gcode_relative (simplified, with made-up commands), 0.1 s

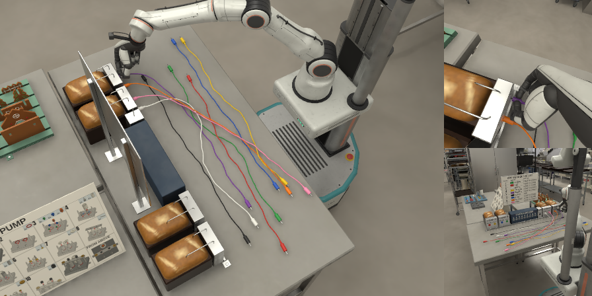R 747 -395 47, 38 40 -83, -2 -90 -44, 0, tips 25 51 154, 26 79 156, 9 64 89, -14 61 79, -31 60 72. Base. Camera 1070 840 1583, -29 -42 -86, -86 51 4

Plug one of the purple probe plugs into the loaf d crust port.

G91 G1 X-4.1 Y0.8 Z-1.7 A-0.1 B-0.9 C-1.3 S2.3
M100 (thumb) 0.1 -1.1 0.2
M100 (index) -0.1 1.4 0.1
